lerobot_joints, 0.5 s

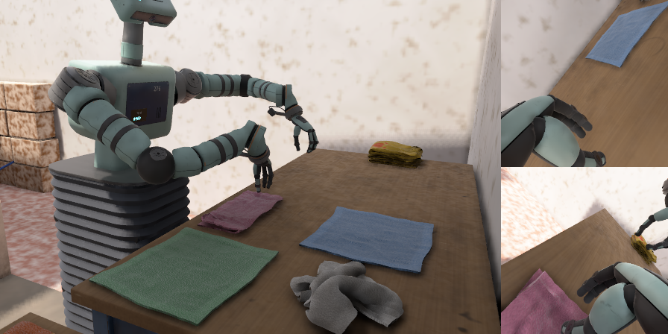R joints 64 14 -52 84 89 -79 0, 447 122 844, 0 2 -100, 1 100 2, 35, tips 13 15 105, 18 63 106, 4 63 106. L joints 38 87 -32 117 84 -64 54, 498 343 930, 0 -1 -100, -99 16 0, 30, tips 12 -18 105, 17 -61 106, 3 -61 105. Torso joints 219. Base. Camera 962 -966 1214, -44 86 -25, 89 46 1
{"right_j1.pos": 63.8, "right_j2.pos": 14.2, "right_j3.pos": -51.9, "right_j4.pos": 84.2, "right_j5.pos": 88.9, "right_j6.pos": -79.1, "right_j7.pos": 0.2, "right_grip.pos": 44, "right_thumb_x.pos": 12.9, "right_thumb_y.pos": 15.1, "right_thumb_z.pos": 105.0, "right_index_x.pos": 18.1, "right_index_y.pos": 62.7, "right_index_z.pos": 105.7, "right_middle_x.pos": 3.8, "right_middle_y.pos": 63.3, "right_middle_z.pos": 105.7, "left_j1.pos": 38.1, "left_j2.pos": 87.2, "left_j3.pos": -31.9, "left_j4.pos": 116.6, "left_j5.pos": 83.7, "left_j6.pos": -64.1, "left_j7.pos": 54.4, "left_grip.pos": 37, "left_thumb_x.pos": 12.4, "left_thumb_y.pos": -18.2, "left_thumb_z.pos": 104.7, "left_index_x.pos": 17.3, "left_index_y.pos": -60.6, "left_index_z.pos": 105.7, "left_middle_x.pos": 3.2, "left_middle_y.pos": -60.6, "left_middle_z.pos": 105.4, "t1.pos": 218.9, "forward.pos": 0.0, "left.pos": 0.0, "turn_left.pos": 0.0}

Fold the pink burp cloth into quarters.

{"right_j1.pos": 62.2, "right_j2.pos": 11.7, "right_j3.pos": -52.4, "right_j4.pos": 79.5, "right_j5.pos": 87.9, "right_j6.pos": -76.3, "right_j7.pos": -6.4, "right_grip.pos": 43, "right_thumb_x.pos": 13.1, "right_thumb_y.pos": 15.1, "right_thumb_z.pos": 105.1, "right_index_x.pos": 18.0, "right_index_y.pos": 62.5, "right_index_z.pos": 105.6, "right_middle_x.pos": 3.8, "right_middle_y.pos": 63.3, "right_middle_z.pos": 105.6, "left_j1.pos": 38.5, "left_j2.pos": 87.2, "left_j3.pos": -31.8, "left_j4.pos": 113.5, "left_j5.pos": 85.0, "left_j6.pos": -63.6, "left_j7.pos": 51.8, "left_grip.pos": 37, "left_thumb_x.pos": 12.5, "left_thumb_y.pos": -18.2, "left_thumb_z.pos": 104.7, "left_index_x.pos": 17.3, "left_index_y.pos": -60.6, "left_index_z.pos": 105.7, "left_middle_x.pos": 3.0, "left_middle_y.pos": -60.9, "left_middle_z.pos": 105.4, "t1.pos": 219.0, "forward.pos": 0.0, "left.pos": 0.0, "turn_left.pos": 0.0}
